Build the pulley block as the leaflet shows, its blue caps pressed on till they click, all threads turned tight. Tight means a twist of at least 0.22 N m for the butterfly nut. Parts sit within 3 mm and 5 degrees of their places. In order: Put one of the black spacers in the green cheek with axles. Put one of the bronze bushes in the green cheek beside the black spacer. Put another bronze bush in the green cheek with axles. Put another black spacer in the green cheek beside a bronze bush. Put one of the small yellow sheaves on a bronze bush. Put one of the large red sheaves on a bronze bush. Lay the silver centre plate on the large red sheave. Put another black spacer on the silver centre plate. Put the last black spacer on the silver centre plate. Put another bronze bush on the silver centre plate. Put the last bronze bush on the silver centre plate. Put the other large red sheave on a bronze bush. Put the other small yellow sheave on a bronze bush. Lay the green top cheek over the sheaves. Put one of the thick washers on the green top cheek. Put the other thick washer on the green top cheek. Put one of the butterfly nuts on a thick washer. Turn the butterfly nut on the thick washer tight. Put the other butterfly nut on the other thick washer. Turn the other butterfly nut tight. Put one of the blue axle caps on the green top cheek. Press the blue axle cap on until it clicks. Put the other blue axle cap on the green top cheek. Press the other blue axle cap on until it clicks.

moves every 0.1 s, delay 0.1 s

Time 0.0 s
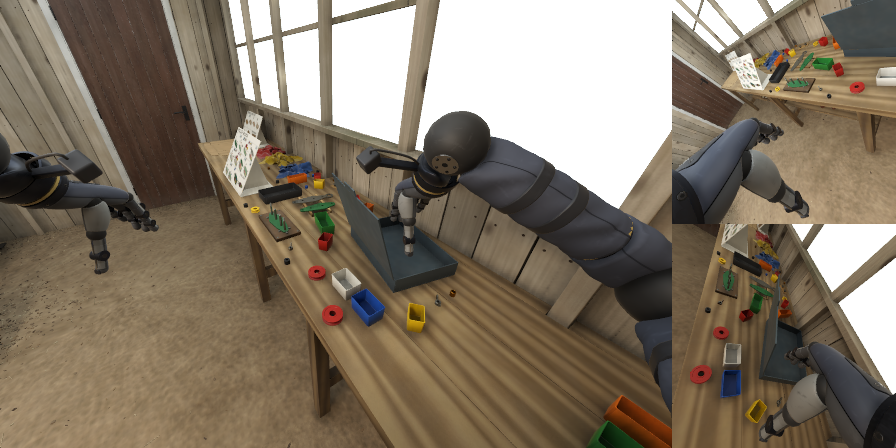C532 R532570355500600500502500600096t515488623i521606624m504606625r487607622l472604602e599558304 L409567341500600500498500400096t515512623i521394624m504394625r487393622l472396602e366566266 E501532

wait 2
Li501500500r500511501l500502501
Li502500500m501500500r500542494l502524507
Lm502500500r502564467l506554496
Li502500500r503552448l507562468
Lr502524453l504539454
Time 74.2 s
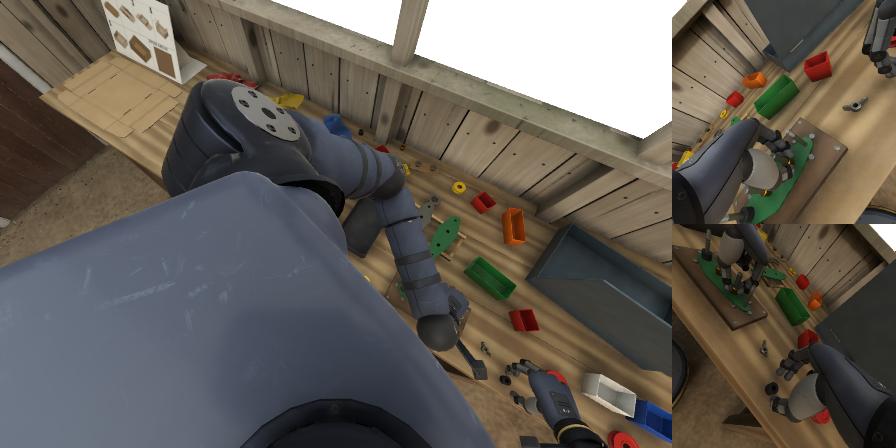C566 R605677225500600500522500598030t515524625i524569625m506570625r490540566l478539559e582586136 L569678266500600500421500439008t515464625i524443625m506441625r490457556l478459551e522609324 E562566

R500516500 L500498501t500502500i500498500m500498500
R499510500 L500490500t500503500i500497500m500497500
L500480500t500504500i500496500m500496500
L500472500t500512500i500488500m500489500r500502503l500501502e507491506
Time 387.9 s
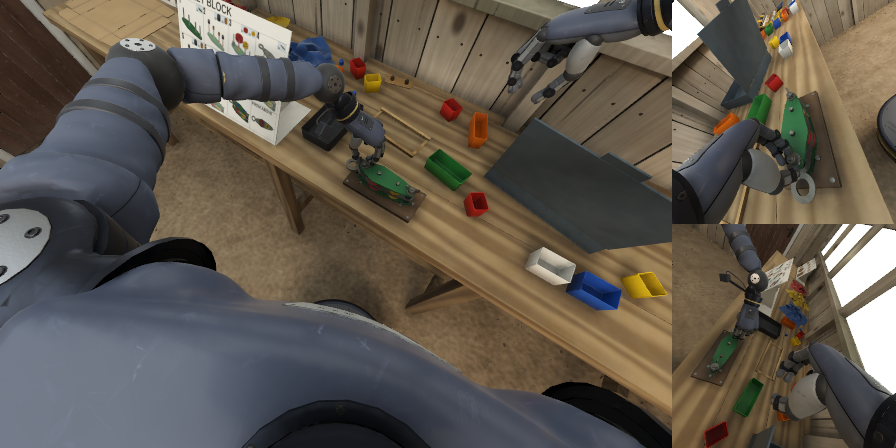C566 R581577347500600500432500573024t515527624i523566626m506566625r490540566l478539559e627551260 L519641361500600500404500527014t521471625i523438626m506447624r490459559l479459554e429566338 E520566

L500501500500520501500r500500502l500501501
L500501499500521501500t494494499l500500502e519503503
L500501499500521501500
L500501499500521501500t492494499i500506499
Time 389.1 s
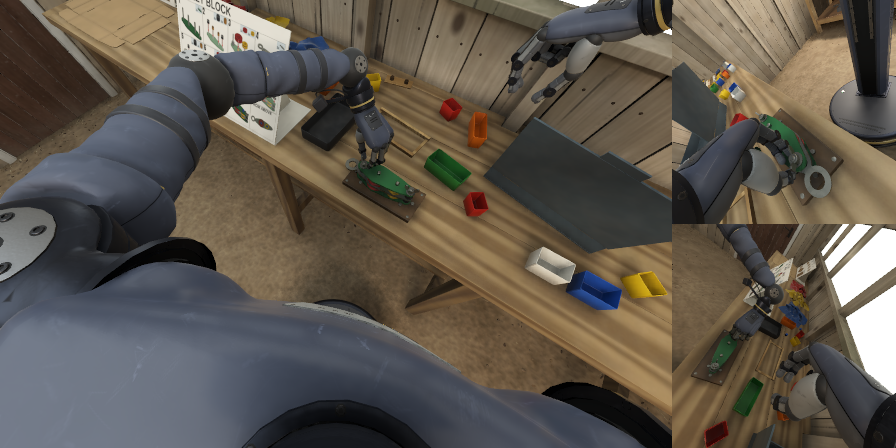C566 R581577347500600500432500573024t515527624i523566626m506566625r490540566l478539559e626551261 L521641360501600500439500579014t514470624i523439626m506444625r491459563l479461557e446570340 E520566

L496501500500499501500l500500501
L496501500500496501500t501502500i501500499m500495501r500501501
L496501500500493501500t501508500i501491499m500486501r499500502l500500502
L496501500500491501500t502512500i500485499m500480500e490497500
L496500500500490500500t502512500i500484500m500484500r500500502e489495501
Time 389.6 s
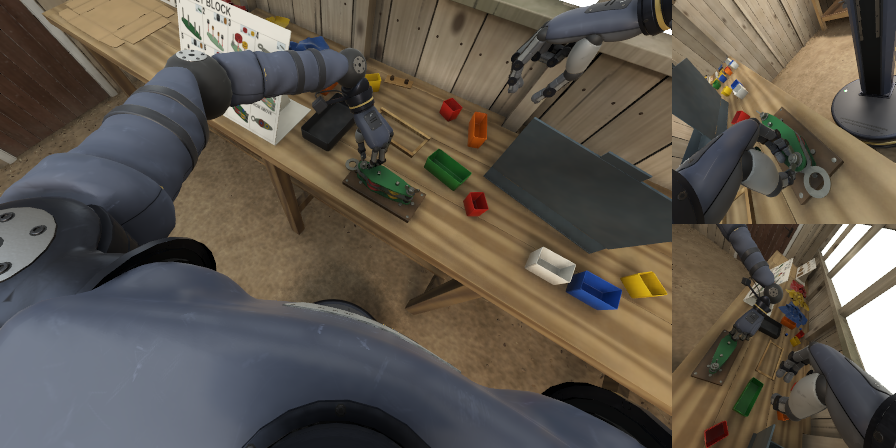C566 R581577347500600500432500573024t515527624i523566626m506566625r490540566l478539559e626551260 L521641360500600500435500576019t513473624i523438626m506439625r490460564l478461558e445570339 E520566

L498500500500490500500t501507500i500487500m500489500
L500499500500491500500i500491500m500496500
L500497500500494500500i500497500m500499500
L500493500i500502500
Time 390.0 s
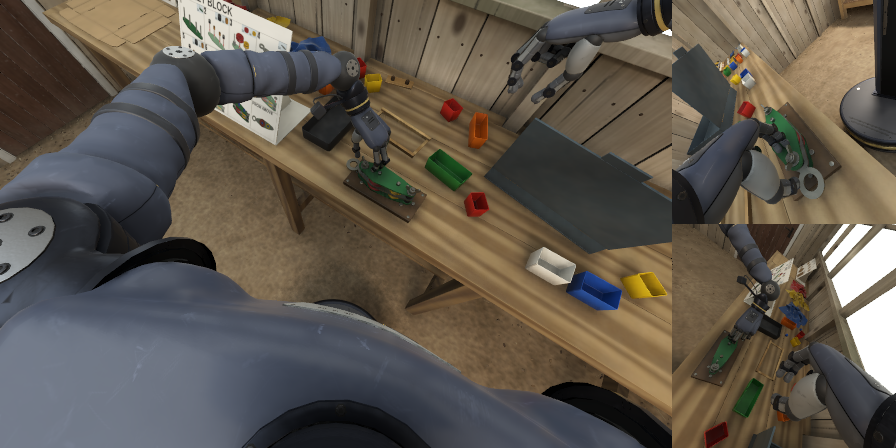C566 R581577347500600500432500573024t515527624i523566626m506566625r490540566l478539559e627551261 L520641361500600500425500566047t515484624i523420625m506422625r490460566l478461559e441569340 E520566

L500491500
L500490500
L500493500501497500500
L500497500500493500500
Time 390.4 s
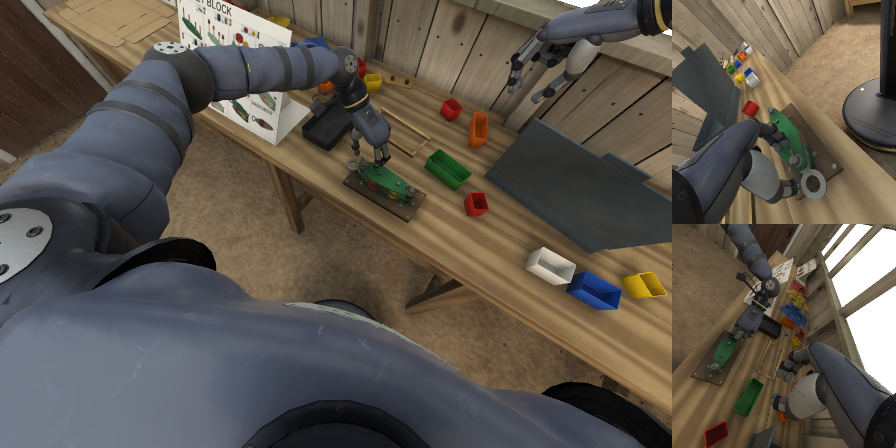C566 R581577347500600500432500573024t515527624i523566626m506566625r490540566l478539559e627551260 L520638360500600500424500565047t515484624i523422625m506422625r490460566l478461559e440567340 E520566

L499500499500489500500
L499500499500486500500
L499500500500485500500
L499500500500484500500
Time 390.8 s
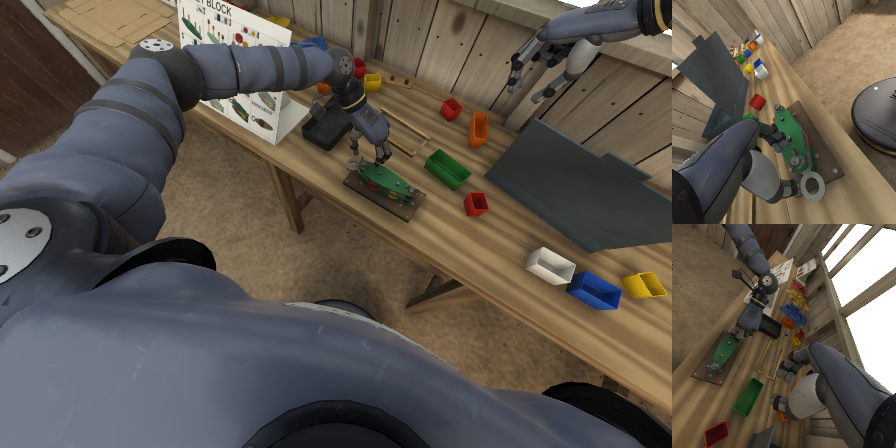C566 R581577347500600500432500573024t515527624i523566626m506566625r490540566l478539559e627551260 L520637360500600500415500553047t515484624i523422625m506422625r490460566l478461559e435566339 E520566

L499500499500483500500e487492499
L499500499500483500500
L499499499500484500500
L499500499500486500500
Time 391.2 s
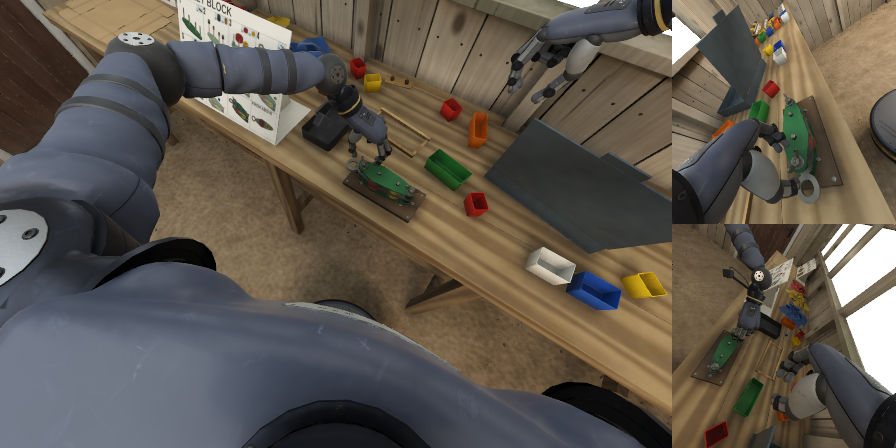C566 R581577347500600500432500573024t515527624i523566626m506566625r490540566l478539559e627551260 L519637360500600500405500530047t515484624i523422625m506422625r490460566l478461559e430564339 E520566

L499500499500488500500
L499500500500490500500
L500503500500494500500
L500507499
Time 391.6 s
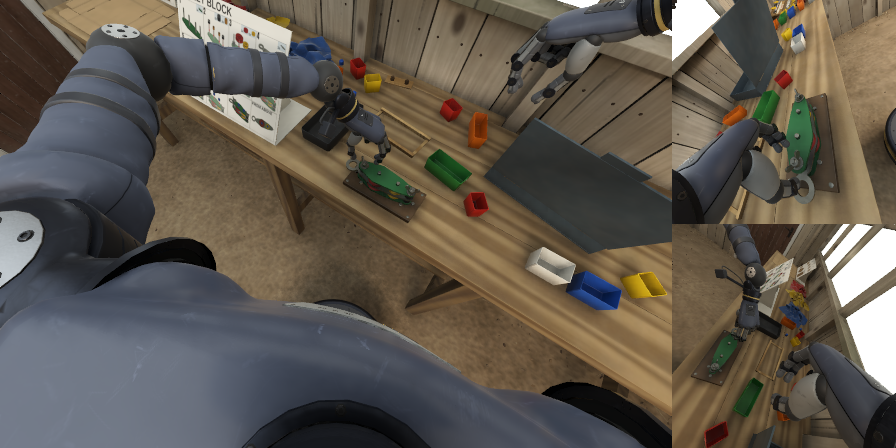C566 R581577347500600500432500573024t515527624i523566626m506566625r490540566l478539559e627551260 L519637360500600500401500512047t515484624i523422625m506422625r490460566l478461559e426561339 E520566

L500508500e501500500
L500507501
L500505500
hold
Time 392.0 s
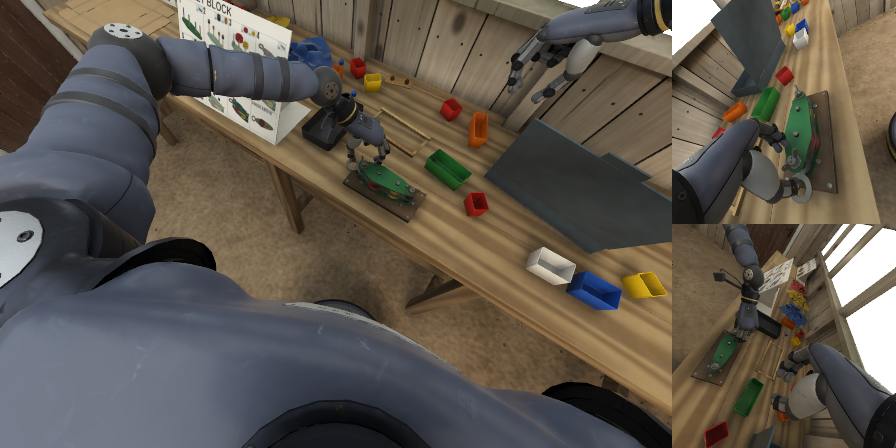C566 R581577347500600500432500573024t515527624i523566626m506566625r490540566l478539559e627551260 L519640360500600500401500510047t515484624i523422625m506422625r490460566l478461559e427561339 E520566

hold
hold
Lt500493500i500507500m500507500
Lt500488500i500512500m500512500
Li500512500m500512500
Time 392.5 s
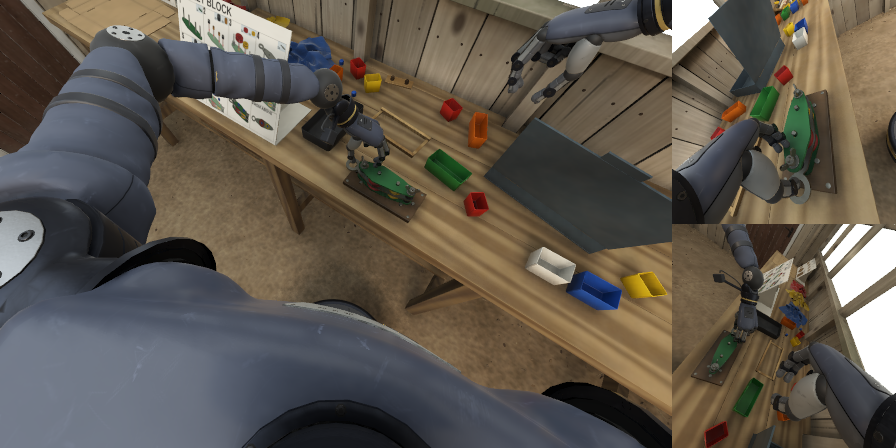C566 R581577347500600500432500573024t515527624i523566626m506566625r490540566l478539559e627551260 L519640360500600500401500510044t515483624i523423625m506424625r490460566l478461559e427562339 E520566

Lt500490500i500511500m500511500
Lt500497500i500505500m500505500
Lt500497500i500504500m500504500
Lt500497500
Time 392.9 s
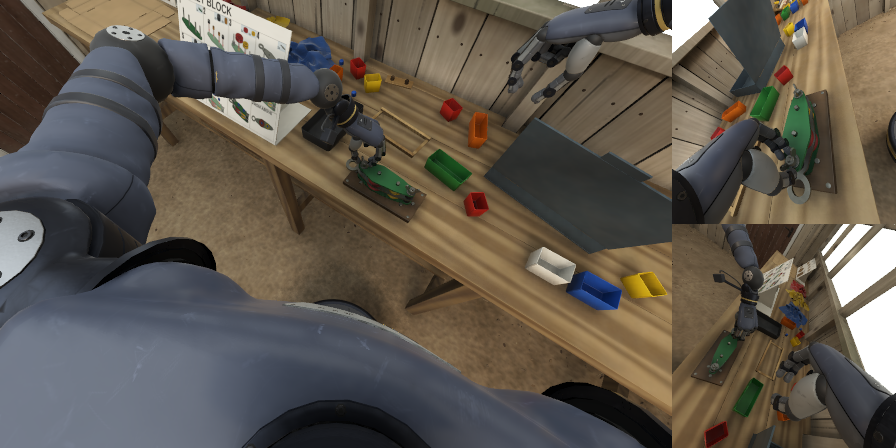C566 R581577347500600500432500573024t515527624i523566626m506566625r490540566l478539559e627551260 L519640360500600500401500510018t515471624i524437626m506438625r490460566l478461559e427562339 E520566

Lt500497499i500503499m500502499
Lt501485495i499509497m500507497r500500498l501500498
Lt502476490i498514495m499512494r500500497
Lt502477491m499511495l501500497
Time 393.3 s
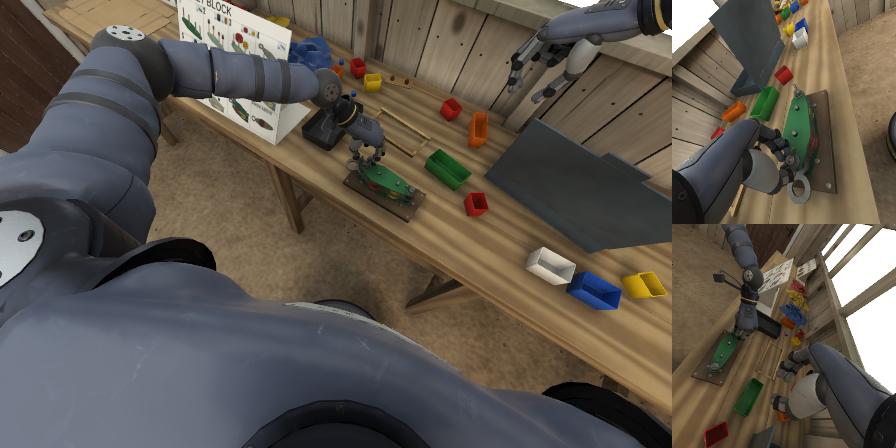C566 R581577347500600500432500573024t515527624i523566626m506566625r490540566l478539559e627551260 L519640360500600500401500510011t515466623i524439625m506441624r490460566l479461559e427562339 E520566

L500501500t502485495i498511496m500504498r500500497
L501501500500505500500t502493498i498509497m501497502r500500497l501500498
L501502500501516500500t502494499i499508498l500500498
L502501500500525500500t501496499i499507499m500496503r500500497l500500498
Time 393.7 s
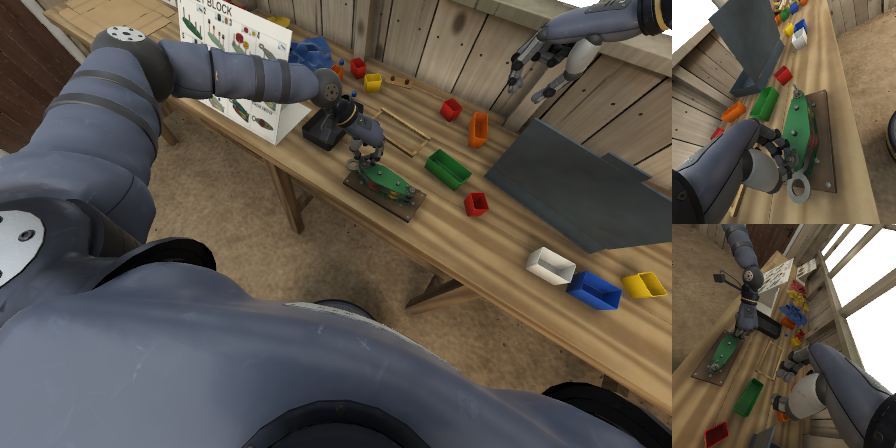C566 R581576347500600500432500573024t515527624i523566626m506566625r490540566l478539559e627551261 L519640360500600500401500513004t515463623i524439625m506449621r490460562l479461556e428563339 E520566

L502501500500528500500t500497499i499506499m500497502l500500498
L502502500500528500500t498497499i499505498m500497501r500500497l500499498
L501502500500528500500t497498499i499504498m500497501r499499498l500499498e526505503
L501502500500527501500t494499500l500499499
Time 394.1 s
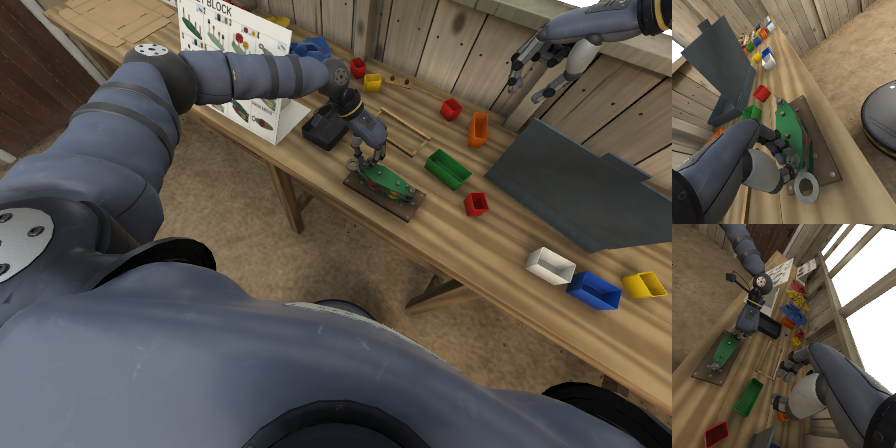C566 R581577347500600500432500573024t515527624i523566626m506566625r490540566l478539559e627551261 L520640360500600501413500549010t519467624i523439626m506445624r491460559l479460553e434568339 E520566

L501502499500526501500t492498499i500504499r499498500l500499500
L501502499500524501500t494493498i500506498r500499501l500500501
L500502499500520500500t493488497i500508498m500502499r500499500l500499500
L499501499499515500500t492485496i500509497m500504498r500499499l500500499
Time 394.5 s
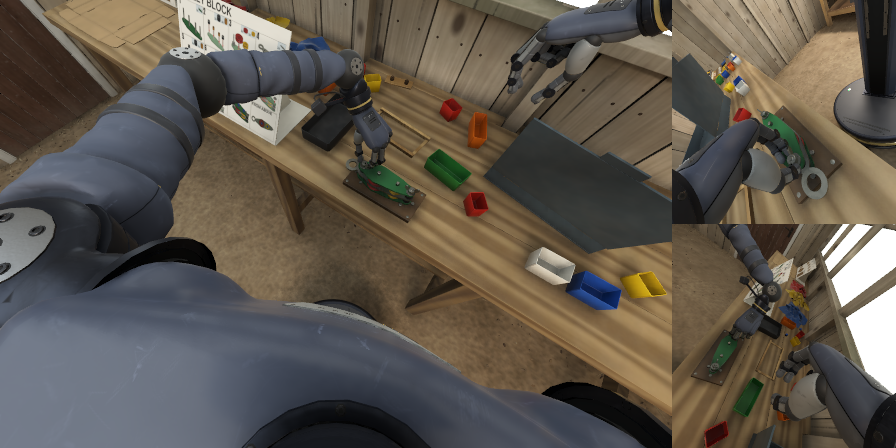C566 R581577347500600500432500573024t515527624i523566626m506566625r490540566l478539559e627551261 L520641360500600501436500577013t525468624i522438626m506443624r490458558l478459553e445570340 E520566

Lt491483494i500511496m500505497r500499498
L499502499500504501500t490485495m500504498l500500499
Lt490487496i501511497m500502500l500499499
L499501498r500499499
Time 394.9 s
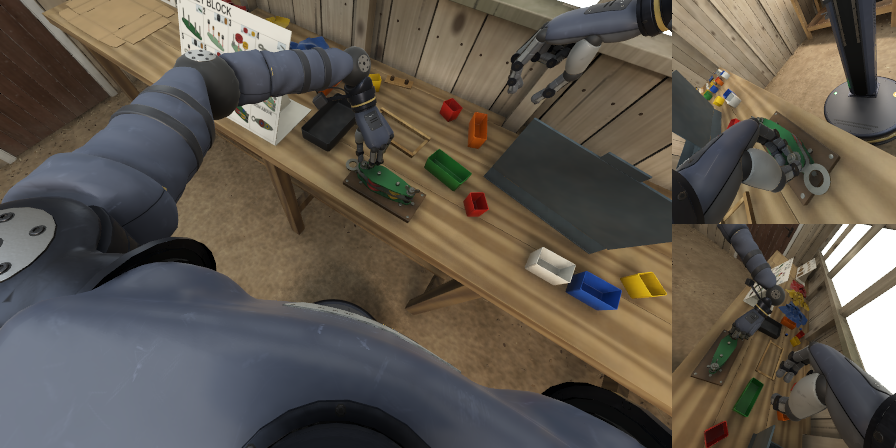C566 R581577347500600500432500573024t515527624i523566626m506566625r490540566l478539559e627551260 L520641360501600500446500584008t528465623i522437625m506448622r490457557l478459552e449570339 E520566

L499501499500495501500t493490497m500499501
L498501500500481501500t492496499i501505499m500494502r500502502l501502502e480496501
L497501500500470500500t491504501i501499500m500488503r500502504l501503504
L496501500500466500500t491507501i501495499m500487502r500502505l501502507
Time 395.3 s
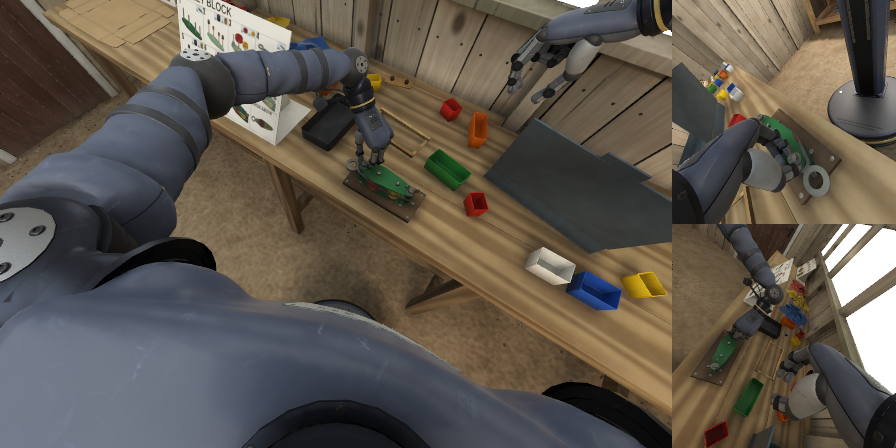C566 R581577347500600500432500573024t515527624i523566626m506566625r490540566l478539559e626551260 L520641360500600500436500577008t527466623i523438626m506447623r490457557l478458551e445569340 E520566

L497501501500466500500t489507501i501495500r500501504
L498501501500466500500t491506500i501495499l500500504e471490497
L499495500500472499500t496502500i500498500r500500502
L500484499500486499500t500500499r500500502
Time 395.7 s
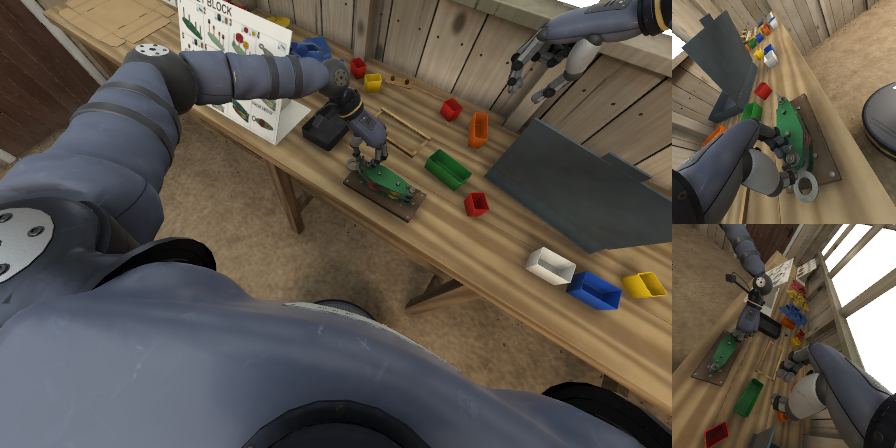C566 R581577347500600500432500573024t515527624i523566626m506566625r490540566l478539559e627551260 L520641360499600500407499536024t515473624i524434625m506434625r490460562l479461558e432567339 E520566

L501473500500496500500t502499500r500500502l501500501e495482502
L502466501i500501500r500500502e496478502
L506463500r500500502e499479502
L511461500500499500500e502480502
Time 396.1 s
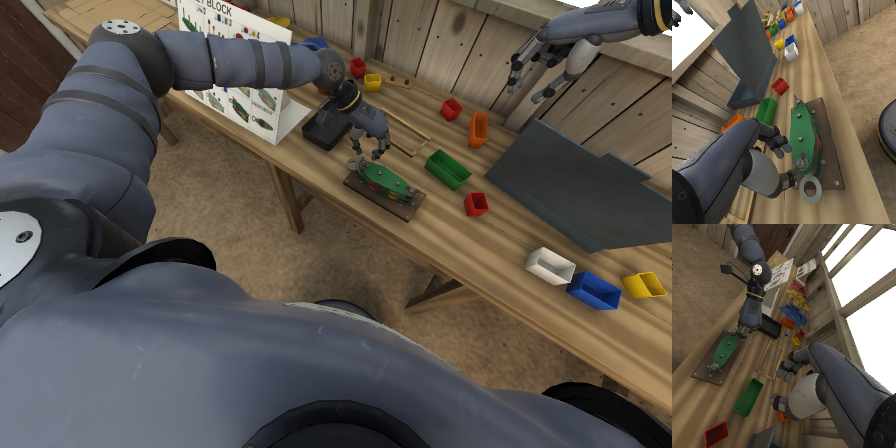C566 R581577347500600500432500573024t515527624i523566626m506566625r490540566l478539559e627551260 L520631361500600500403500523025t515473624i524433625m506434625r490460564l479461560e428559339 E520566

L517458500500498500500e508480503
L524457501500497500500e516478505
L530457502500497500500e524478505
L534458503500496500500e528477504
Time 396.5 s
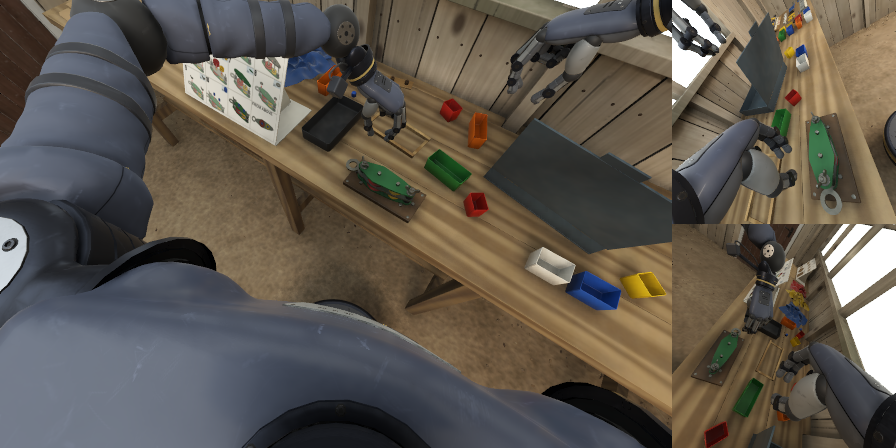C566 R581577347500600500432500573024t515527624i523566626m506566625r490540566l478539559e627551260 L527614361500600500402500520024t515473624i524434625m506434625r490460566l479461560e431551340 E520566

L534457507500496500500
L532457514500495500500
L527457521500496500500
L522458528500497500500
